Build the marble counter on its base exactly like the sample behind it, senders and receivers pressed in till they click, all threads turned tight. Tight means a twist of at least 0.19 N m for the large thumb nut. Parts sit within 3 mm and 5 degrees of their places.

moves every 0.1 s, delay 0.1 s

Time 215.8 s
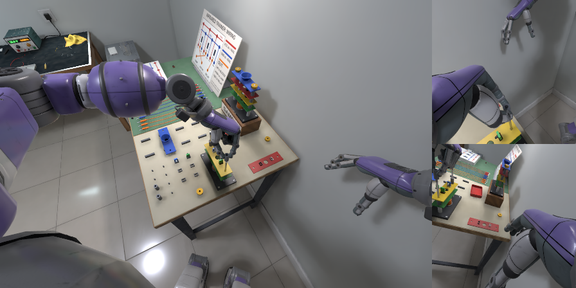C555 R581600286483599497486500599096t515488623i521606624m504606625r487607622e622526200 L509603313506591459401500486002t515466624i516443626m507455563r490458556e413547308

hold
hold
hold
L500509500
L500518500
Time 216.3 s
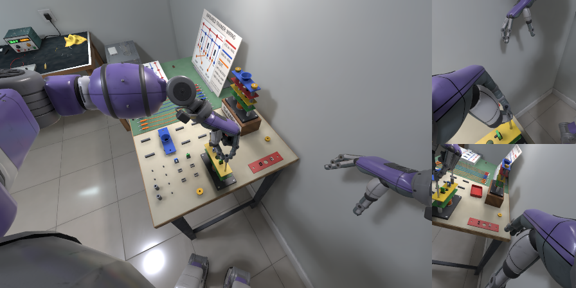C555 R581600286483599497486500599096t515488623i521606624m504606625r487607622e622526200 L509604314506591459401500486002t515466624i516443626m507455563r490458556e413547308

L500527500
L500530500
L500529499e505511499
L500522500e504508500
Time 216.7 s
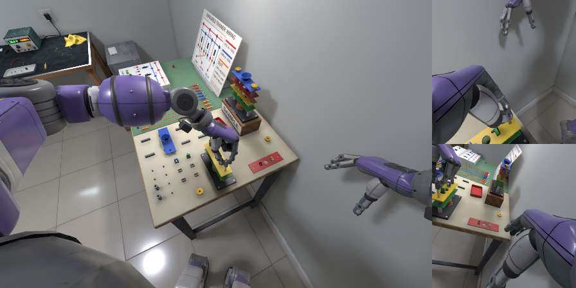C555 R581600286483599497486500599096t515488623i521606624m504606625r487607622e622526200 L509615313506591459401500486002t515466624i516443626m507455563r490458556e415553308

L500516501e503506500
L500511500
L500506500
hold
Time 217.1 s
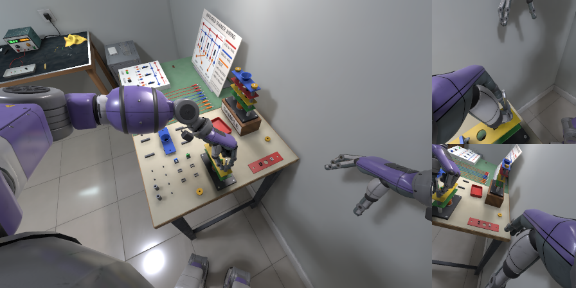C555 R581600286483599497486500599096t515488623i521606624m504606625r487607622e622526200 L509621313506591459401500486002t515466624i516443626m507455563r490458556e416555307

hold
L500500500
Lt502490498i502510497r500499500
Lt501497499i501503499r500499500
Lt500501500i500499500r500501500
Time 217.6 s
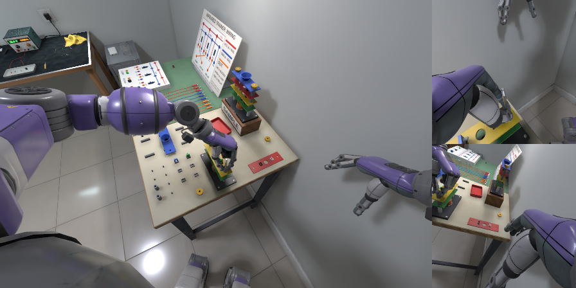C555 R581600286483599497486500599096t515488623i521606624m504606625r487607622e622526200 L509621313506591459401500486002t516466624i516443626m507455563r490457556e416555307

Lr500501500
Lt499502500i499498500
Lt500502500
Lt500506500i499493500m500500502r500500502
